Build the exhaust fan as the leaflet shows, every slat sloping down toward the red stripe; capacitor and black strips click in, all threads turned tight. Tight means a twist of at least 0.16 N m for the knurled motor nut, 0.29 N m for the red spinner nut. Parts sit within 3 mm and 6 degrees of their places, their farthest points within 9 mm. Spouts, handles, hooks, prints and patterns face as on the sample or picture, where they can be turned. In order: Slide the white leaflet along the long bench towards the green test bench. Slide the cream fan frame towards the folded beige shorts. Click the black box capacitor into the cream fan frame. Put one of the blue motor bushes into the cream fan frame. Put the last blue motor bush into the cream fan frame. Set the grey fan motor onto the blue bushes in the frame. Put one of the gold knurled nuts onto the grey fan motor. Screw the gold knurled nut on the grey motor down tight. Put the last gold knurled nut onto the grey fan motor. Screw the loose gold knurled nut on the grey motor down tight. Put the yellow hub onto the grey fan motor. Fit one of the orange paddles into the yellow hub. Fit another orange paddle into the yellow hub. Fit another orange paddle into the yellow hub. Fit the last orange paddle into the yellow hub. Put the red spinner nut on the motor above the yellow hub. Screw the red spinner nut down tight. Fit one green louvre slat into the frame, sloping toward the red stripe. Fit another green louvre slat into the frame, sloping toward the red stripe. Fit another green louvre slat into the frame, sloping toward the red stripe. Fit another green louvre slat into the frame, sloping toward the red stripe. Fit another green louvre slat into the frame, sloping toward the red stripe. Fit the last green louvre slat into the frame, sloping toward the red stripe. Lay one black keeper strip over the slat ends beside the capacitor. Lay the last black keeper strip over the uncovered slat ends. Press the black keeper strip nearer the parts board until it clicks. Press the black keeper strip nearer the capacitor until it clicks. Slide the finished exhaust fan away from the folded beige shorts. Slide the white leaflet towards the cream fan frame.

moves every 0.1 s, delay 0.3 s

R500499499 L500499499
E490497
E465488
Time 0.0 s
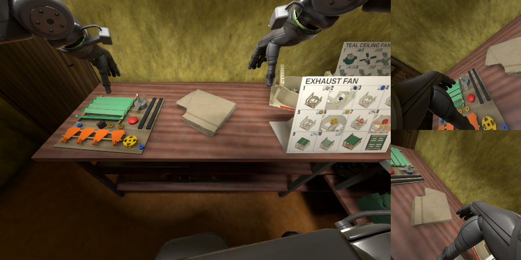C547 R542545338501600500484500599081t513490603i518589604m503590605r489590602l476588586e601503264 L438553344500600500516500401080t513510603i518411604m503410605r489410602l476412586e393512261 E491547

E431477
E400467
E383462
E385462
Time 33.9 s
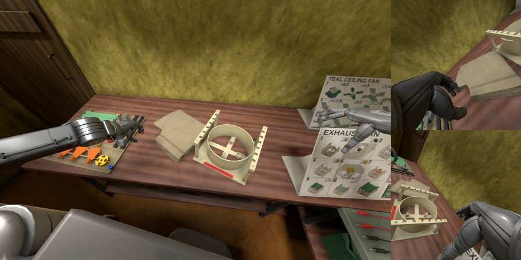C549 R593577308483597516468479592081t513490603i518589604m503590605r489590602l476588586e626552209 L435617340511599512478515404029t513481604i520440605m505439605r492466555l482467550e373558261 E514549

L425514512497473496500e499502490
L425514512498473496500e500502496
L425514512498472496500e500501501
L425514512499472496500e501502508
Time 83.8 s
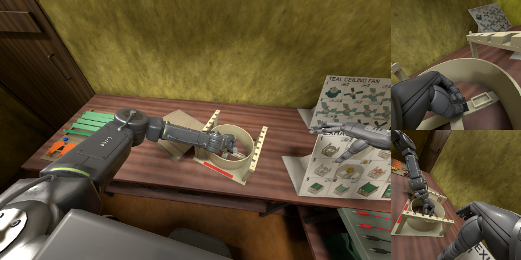C549 R595586307476595517454473585081t513490603i518589604m503590605r489590602l476588586e626560207 L545647345539592493459510409008t509474604i519457604m505451605r491464547l482465543e448580319 E514549

Lt500502500i500497500m500498500
Lt500502500i500497500m500498500
Lt501505500i500491501m500495500r500501501l500501501
Lt503505500i501484501m500492500r500503503l500500502
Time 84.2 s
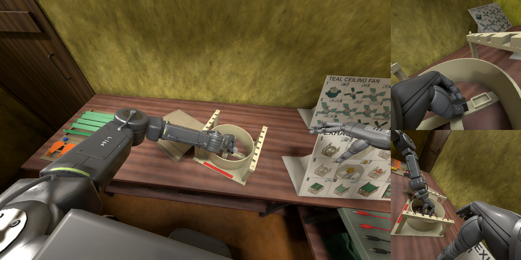C549 R595586307476595517454473585081t513490603i518589604m503590605r489590602l476588586e626560207 L545647344538592493459510409011t508476605i519456604m505449605r491464547l482465543e448580319 E514549

Li501484501r500500504l500501503
Lt503501500i501492501r500501503l501502505
Li500499501r500500505
Ll500500502
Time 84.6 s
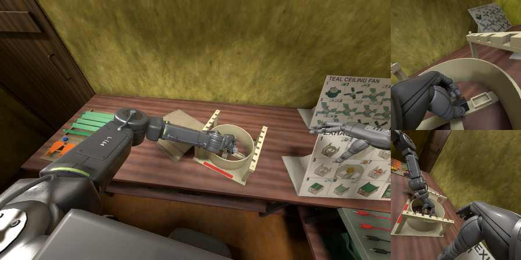C549 R595586307476595517454473585081t513490603i518589604m503590605r489590602l476588586e626561207 L545647344538592493459510409022t509480605i519447604m505444605r491465548l481465544e448580319 E514549

Li500501500r500500504l500500501
Lr500500502l500500501
hold
hold
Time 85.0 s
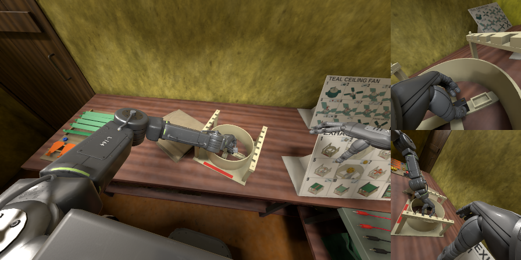C549 R595586307476595517454473585081t513490603i518589604m503590605r489590602l476588586e626561207 L545647344538592493459510409029t512481605i520440606m505440605r491466554l482467548e448580319 E514549

L498502499499502505500l501500501
L497505498498504509500
L497506498497505512500
L496506498497504512500t500497500i500503500m500502500
L497504499498503509500t500494500i500505500m500505500
Li500505500
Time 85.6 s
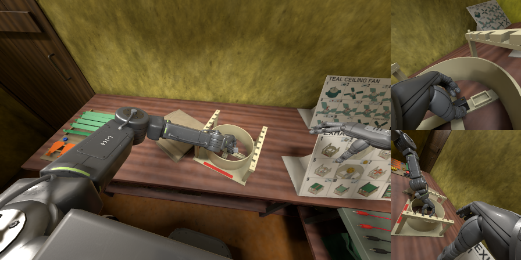C549 R595586307476595517454473585081t513490603i518589604m503590605r489590602l476588586e626561207 L545647344534594491457507410029t512481605i520440605m505440605r491466555l482467550e450578320 E514549

L498500499t500495500i500505500m500505500
Lt500496500i500505500m500505500
L499499499t500495500i500505500m500505500
Lt500495500i500506500m500505500
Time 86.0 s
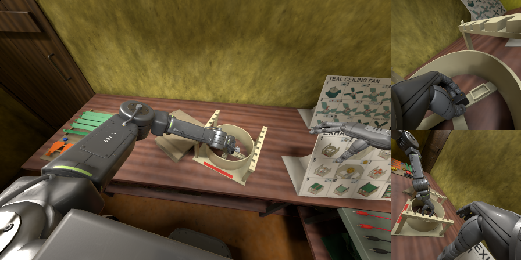C549 R595586307476595517454473585081t513490603i518589604m503590605r489590602l476588586e625561207 L543649344524596488453501412022t512478605i520444605m505443605r491466555l482467550e454574321 E514549

Lt500498499i500502499m500501499
Lt501490497i499504498m500503498r500500499l500500499
Lt502482494i498507497m500507497r500500497l500500498
Lt503478491i498510496m500509496
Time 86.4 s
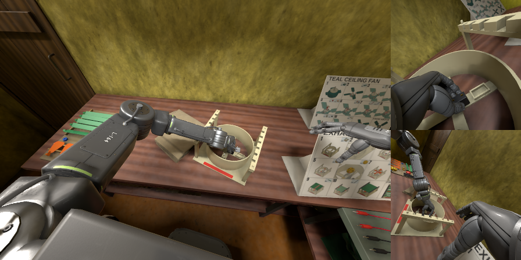C549 R595586307476595517454473585081t513490603i518589604m503590605r489590602l476588586e626561207 L543649344523597488453500412012t512474605i520449606m505448606r491466555l482467550e454574321 E514549

L499496499t503480492l501500498e502495501
L499489499t502480492i499512496m499510495r500500498l501500498
L503485497501500498500r500500498
L509485493503500496500r500500498l500500498
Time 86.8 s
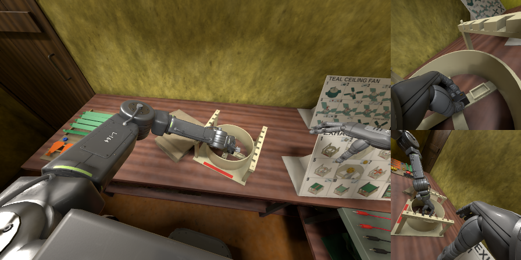C549 R595586307476595517454473585081t513490603i518589604m503590605r489590602l476588586e625561207 L543649344523597488453500412010t512471604i519449605m505449605r491466553l482467548e454574321 E514549

L516488488505501493500
L522493485507502490500i497511496m500510496r500500498l500500498
L522498484506502490500
L519501487506501491500
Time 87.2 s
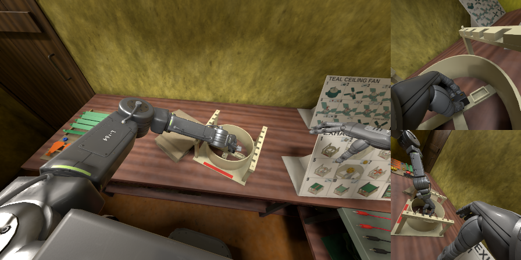C549 R595586307476595517454473585081t513490603i518589604m503590605r489590602l476588586e625561207 L544646343524596488453501412009t512471604i521450605m505449605r492466551l483467546e454572321 E514549

L512502490504501494500t503480492r500499498l500499499e505514495
Le505506498
hold
L500500499500500499500
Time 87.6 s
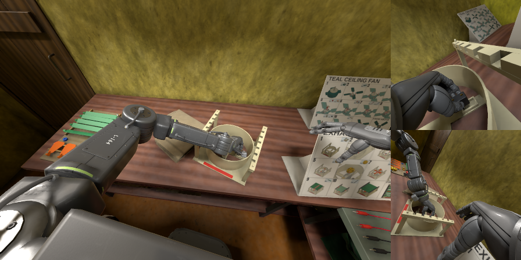C549 R595586307476595517454473585081t513490603i518589604m503590605r489590602l476588586e625561207 L552644339534594495452512413009t512471604i519450605m505449605r492466549l482467544e455578320 E514549

hold
hold
hold
hold
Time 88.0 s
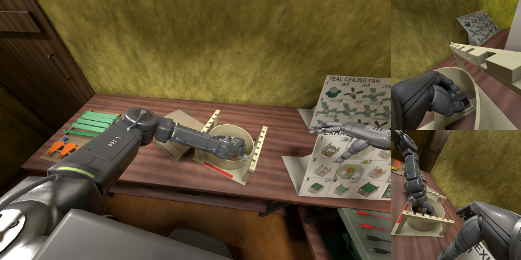C549 R595586307476595517454473585081t513490603i518589604m503590605r489590602l476588586e625560207 L554645338536593496452515414009t513472604i519450605m505449605r492465548l482466543e456579319 E514549

L498502499501499498500
L498504499501499497500
L498505499501499497500
L498504499
hold
L498502500
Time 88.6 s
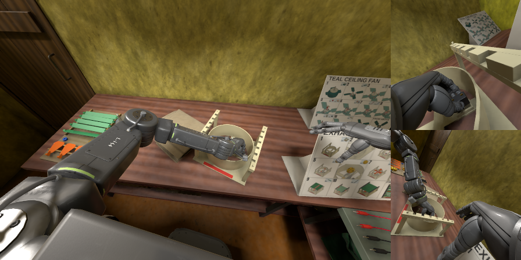C549 R595586307476595517454473585081t513490603i518589604m503590605r489590602l476588586e625560207 L554645338538592497453516413009t513472604i519450605m505449605r492465548l482466543e455581319 E514549

L498501500
L497501500
hold
L498500498499500502500
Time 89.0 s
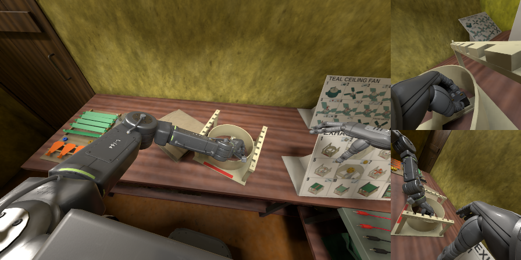C549 R595586307476595517454473585081t513490603i518589604m503590605r489590602l476588586e626560207 L554647338539592498453518413009t513472604i519450605m505449605r492465548l482466543e455582318 E514549

L500500499497500504500
L501500500495500507500
L502500501494501509500
L503500501494501510500
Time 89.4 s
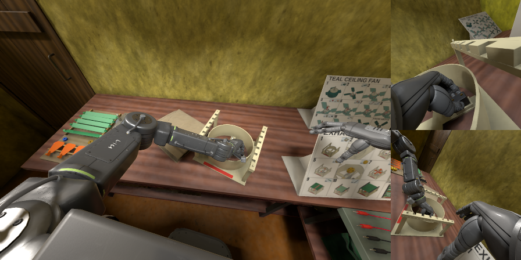C549 R595586307476595517454473585081t513490603i518589604m503590605r489590602l476588586e626560207 L553647338539592497453517413009t513471604i519450605m505449605r492465548l482466543e455583318 E514549

L502500501495500508500
L501501500496500506500
hold
Lt501480492i499511496r500499499l500499499
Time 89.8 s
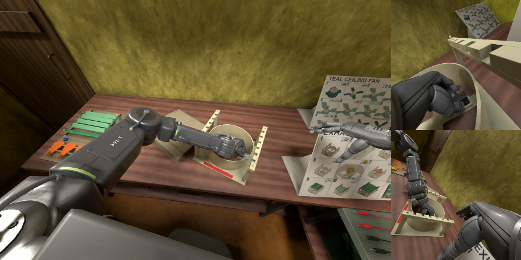C549 R595586307476595517454473585081t513490603i518589604m503590605r489590602l476588586e625560207 L554647338531595492452508413009t513471604i519449605m505449605r492465548l482466543e459578319 E514549

hold
hold
hold
L499502499t503472487i497515494m499514493r500499500
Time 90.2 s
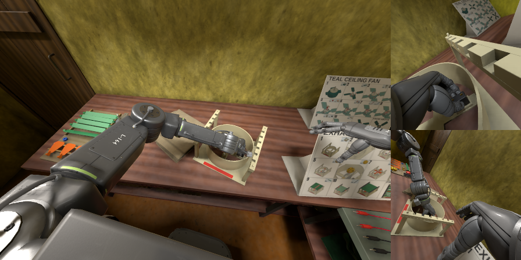C549 R595586307476595517454473585081t513490603i518589604m503590605r489590602l476588586e626560207 L554648338526596488452503413009t513471604i520449605m505449605r492465547l482465543e462575319 E514549

L499505499t503471485i497516493m499515492
L499508499t504470485
L499510499
L499511499
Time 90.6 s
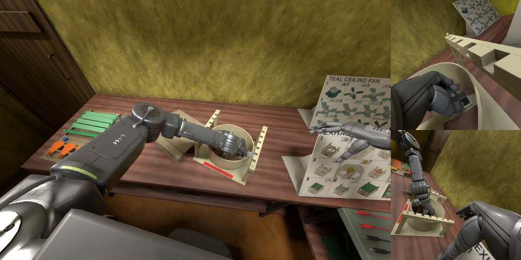C549 R595586307476595517454473585081t513490603i518589604m503590605r489590602l476588586e626560207 L554648338526596488452502413009t512471604i520450605m505449605r492464547l482465542e462575319 E514549

L499511499
L499511499
hold
hold
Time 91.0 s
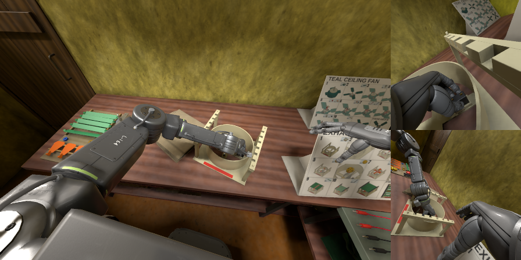C549 R595586307476595518454473585081t513490603i518589604m503590605r489590602l476588586e626560208 L555649339526596489451503413008t513471604i520450605m503450604r492464547l482465542e463577320 E514549

hold
L498510499t505463478i496520491m501517491
L498512499t506462476i496521490m501518490
L498514499t506462476
hold
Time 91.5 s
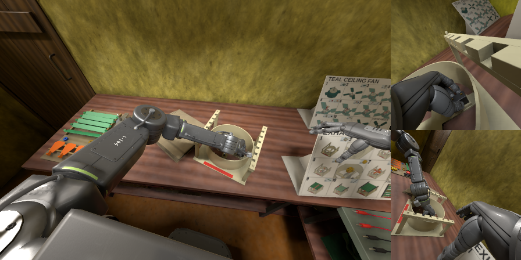C549 R596586307476595517454473585081t513490603i518589604m503590605r489590602l476588586e626560208 L555649339526596489451503413008t513471604i520450605m503450604r492464547l482465542e463577320 E514549

L498514499
L499511499
L499512499
hold
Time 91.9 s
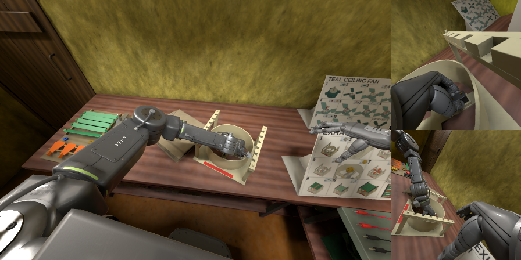C549 R596586307476595518454473585081t513490603i518589604m503590605r489590602l476588586e626560208 L555650339526596489451503413008t513471604i518450605m506450604r492464547l482465542e463578319 E514549

hold
L499499500
L499498499t503470484i499517493m498514493
Lt501489496i500506498m499505498
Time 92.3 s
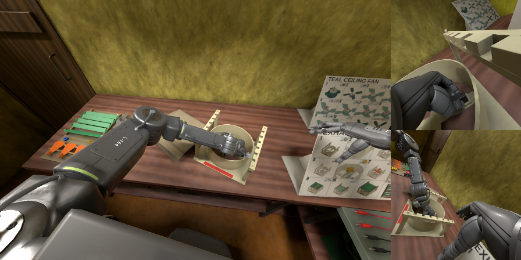C548 R596586307476595518454473585081t513490603i518589604m503590605r489590602l476588586e626560209 L555650339526596489451503413008t514470604i518450605m506450604r492464547l482465542e463578320 E514549

Lt501500500i499500500m501500500
Lt501500500i498499500m502499500
Lt500501500i499498500m501498500
Lt500501500i499498500m501498500
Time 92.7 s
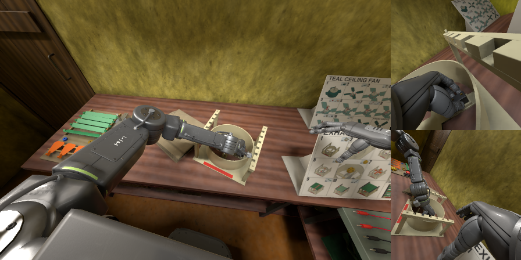C549 R595586307476595517455473585081t513490603i518589604m503590605r489590602l476588586e625560207 L554650338526596488451502413009t513472604i521450605m503450604r492464547l482465542e462577319 E514549

Lt500506500i499495500m501495500r500501501l500501501
Lt500509500i500492500m500491500r500500503
Lt500507500i501495499m500494500r500501503l501502504
Li501497500m499498501r500501506l500501503
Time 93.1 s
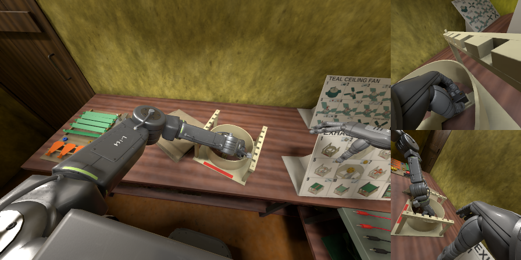C549 R595586307476595517454473585081t513490603i518589604m503590605r489590602l476588586e625560207 L554650338526596488451502413015t513474604i518446605m506446604r492464547l482465543e462577319 E514549

Ll501501505
L499496500i501500500r500501504
L499490500t499500500l500500503
L497482499
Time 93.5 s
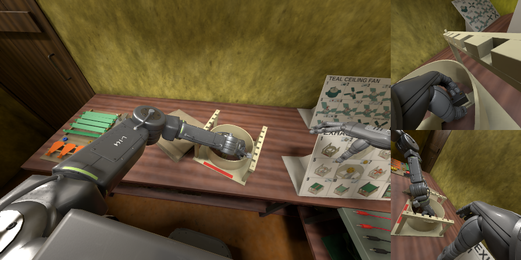C549 R595586307476595517454473585081t513490603i518589604m503590605r489590602l476588586e625560207 L554650338526596488451502413029t513481604i519440605m506440605r492465551l482467546e462577319 E514549

L495477499l500500501
L491471498e490479507
L487465497
L481457498
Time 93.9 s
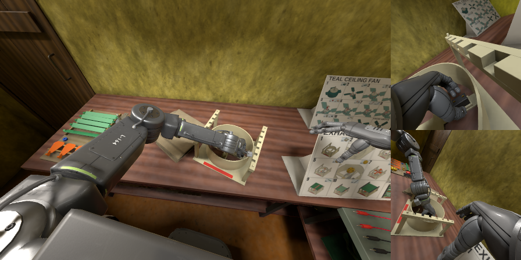C549 R595586307476595517454473585081t513490603i518589604m503590605r489590602l476588586e625560207 L554646338526596488452502413029t512482604i520440605m505440605r492466555l482467550e461576319 E514549

L477449497
L476447497e473465506
L478451497e475467504
L482460497e481470503
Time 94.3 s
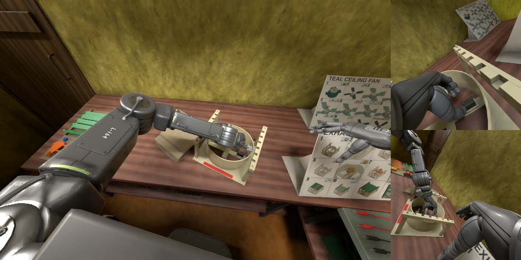C549 R595586307476595517454473585081t513490603i518589604m503590605r489590602l476588586e625560207 L550635338526596489452503412028t512482604i520440605m505440605r492466555l482467550e456569322 E514549

L487470498e486478502
L491480498e491486501
hold
hold
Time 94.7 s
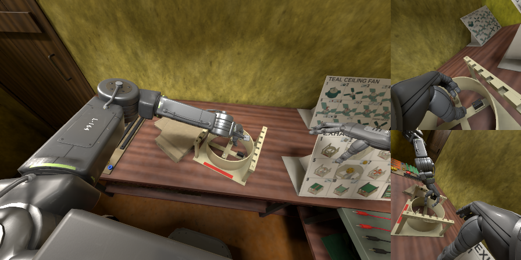C549 R595587307476595517454473585081t513490603i518589604m503590605r489590602l476588586e626561207 L544622337526596489452503412028t512482604i520440605m505440605r492466555l482467550e448559323 E514549

hold
hold
B499501501
B492505506
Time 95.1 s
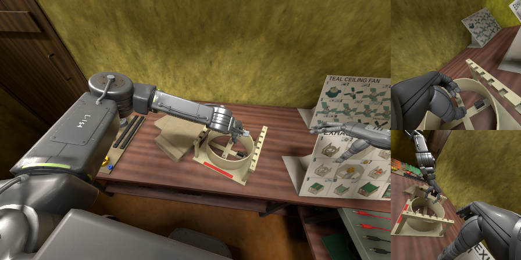C549 R595586307476595517454473585081t513490603i518589604m503590605r489590602l476588586e626560207 L542616337526596488452502413028t512482604i520440605m505440605r492466555l482467550e446555323 E514549

B480512514
B467520524
B457526531
B454528533
B457527531
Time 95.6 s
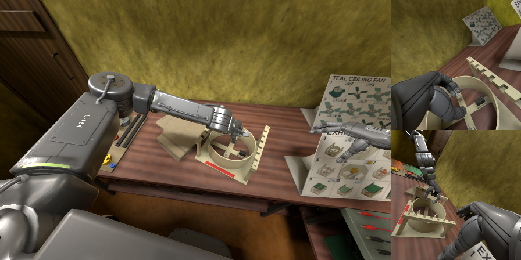C549 R595587307475595517455473585081t513490603i518589604m503590605r489590602l476588586e623561206 L541617336525596488452502413028t512482604i520440605m505440605r492466555l482467550e442554321 E514549

B465521525
B477513517
hold
hold
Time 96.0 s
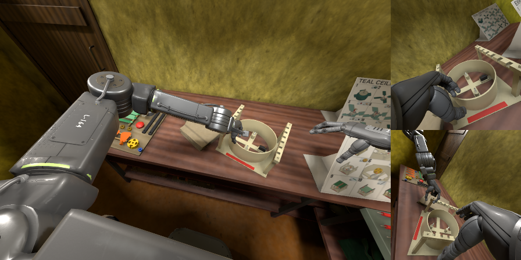C549 R596585307476596518454473585081t513490603i518589604m503590605r489590602l476588586e627561208 L542616337526596489452503413028t512482604i520440605m505440605r492466555l482467550e447555324 E514549

hold
hold
hold
hold
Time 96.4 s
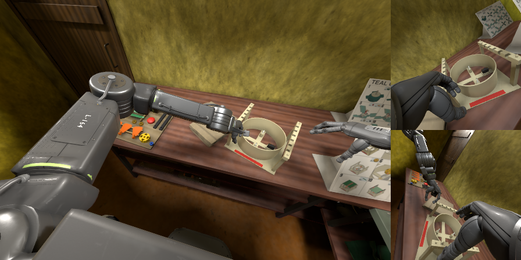C548 R596586307476596518454473585081t513490603i518589604m503590605r489590602l476588586e627560209 L543616338526596489451503413028t512482604i520440605m505440605r492466555l482467550e447555325 E514549

hold
hold
hold
hold
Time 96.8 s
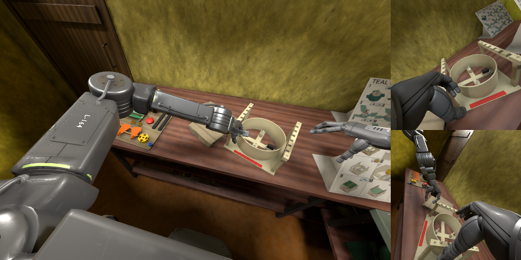C549 R595586307476595517454473585081t513490603i518589604m503590605r489590602l476588586e625561207 L542616337526596488452502413028t512482604i520440605m505440605r492466555l482467550e445555323 E514549

hold
hold
Lt500501501i499497501m500501499
Lt500509502i498489502m499511492
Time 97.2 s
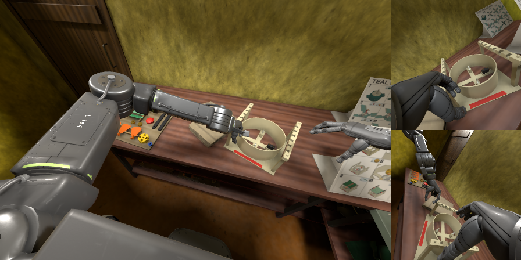C549 R595586307476595517455473585081t513490603i518589604m503590605r489590602l476588586e625560207 L542616337526596488452502413028t512482604i520440605m505440605r492466555l482467550e445555323 E514549

Lt500519501i496479501m499519479
Lt500524499i495476498m500520467
Lt501520497i495483496m500511468
Li498492497m501503481
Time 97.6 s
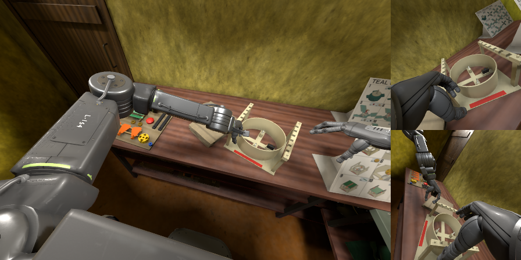C549 R595586307476595517454473585081t513490603i518589604m503590605r489590602l476588586e626560207 L542616337526596488452502413030t512483605i519438606m505442604r492466555l482467550e446555323 E514549

Li498498499m501500492
Li499497499m500500497
hold
Lm500500499
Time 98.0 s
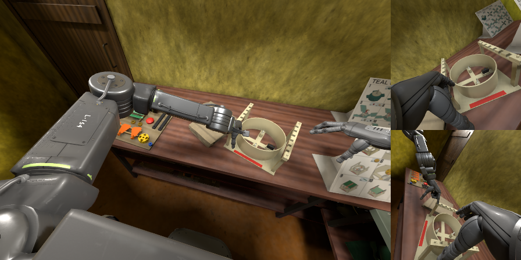C549 R595586307476595517454473585081t513490603i518589604m503590605r489590602l476588586e626560207 L542616337526596488452502413058t513509604i514414605m505463565r492466555l482467550e446555323 E514549

hold
L497500499t500491501i500503501
L491501500t500486502i500509502
L481504502501500501500t500484501i500511501
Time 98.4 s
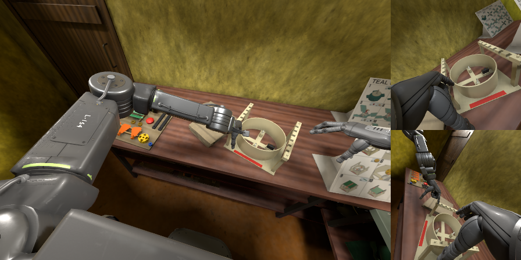C549 R595586307476595517454473585081t513490603i518589604m503590605r489590602l476588586e626560207 L542616337526596488452502413061t513510603i513411604m505463562r492466555l482467550e445555323 E514549

L465507505501499503500t500487500i500512500
L450510508502499504500t500489500i500510500e461499496
L438513510502499504500t500489500i500512500e452498492
L431515511502499505500t500495500i500512500
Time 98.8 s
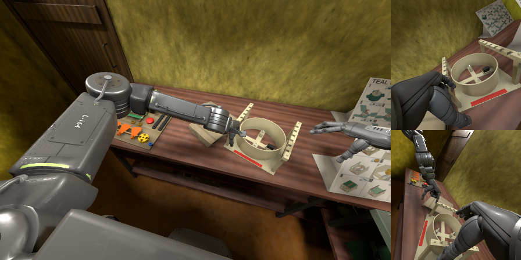C549 R595586307476595517454473585081t513490603i518589604m503590605r489590602l476588586e625560207 L539617337525596489452503413040t513496605i513422606m505463562r492466555l482467550e443555323 E514549

L428516511502499505500t500497500i500504500
L427516511502499506500t500498500i500504500
L427516511502499506500t500491498i501511498m500500499l500500499e447499478
L427516511502499506500t500499500i500502500m501500500l501500500e450498475
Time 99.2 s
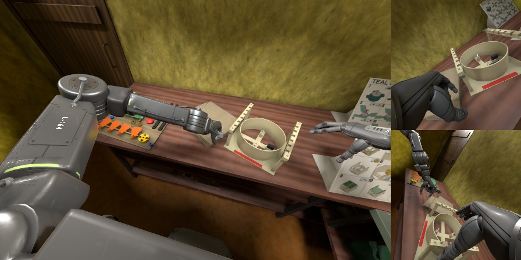C549 R595586307476595517454473585081t513490603i518589604m503590605r489590602l476588586e626561207 L519622341521597492453503412023t513485605i513436605m505463562r492466555l482467550e429555321 E514549

L427516511502499506500m500500501l501500500e453498473
L426516511502499506500m500500501e454499470
L426516512502498506500e459500470
L426517512502498506500
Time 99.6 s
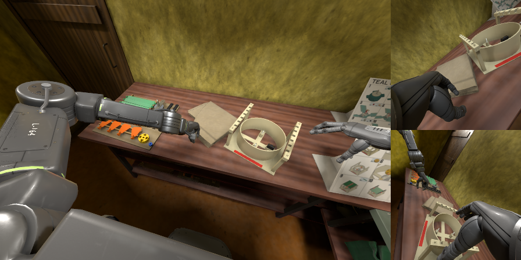C549 R596586307476595517454473585081t513490603i518589604m503590605r489590602l476588586e626561207 L496627345515599494453502412016t513481604i513441605m506463562r492466555l482467550e411555314 E514549

L427517512502498506500
L428516511502499506500
Re500498501 L429515511502499505500e471509466
L433515510502499505500e475510468
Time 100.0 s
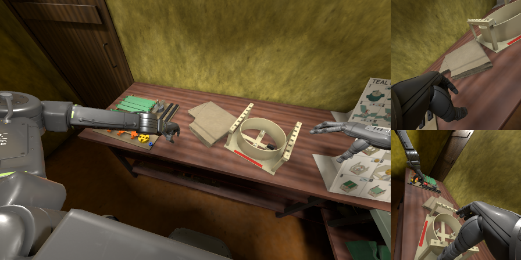C549 R596586307476595517454473585081t513490603i518589604m503590605r489590602l476588586e626561207 L472632350509600497455501411020t513483605i513438606m505463563r492466555l483467550e397555304 E514549

L441515509502499504500
L452515507502499504500
L469516504501499503500
L483515502
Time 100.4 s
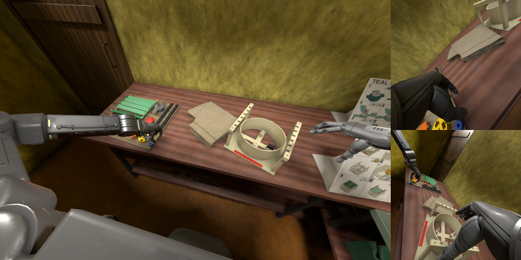C549 R596586307476595517454473585081t513490603i518589604m503590605r489590602l476588586e626561207 L449638354503600499456500410020t513483605i513438606m505463563r492466555l483467550e387557293 E514549

L494511500
hold
hold
hold
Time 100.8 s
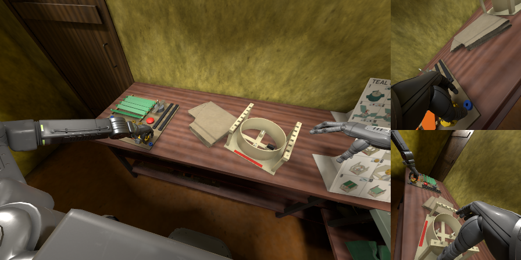C549 R596586307476595517454473585081t513490603i518589604m503590605r489590602l476588586e626560207 L439642355500600500456500410020t513483605i513438606m505463563r492466555l483467550e384559289 E514549

hold
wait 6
L500505499
L500510499
L499515499
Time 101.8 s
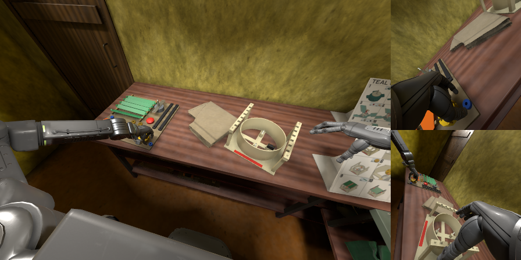C549 R596586307476595517454473585081t513490603i518589604m503590605r489590602l476588586e626560207 L439644355500600500457500410020t513483605i513438606m505463563r492466555l483467550e384559289 E514549

L499516499
L500515499
L500512499t500496500i500503500
L500507499t500494500i500506500
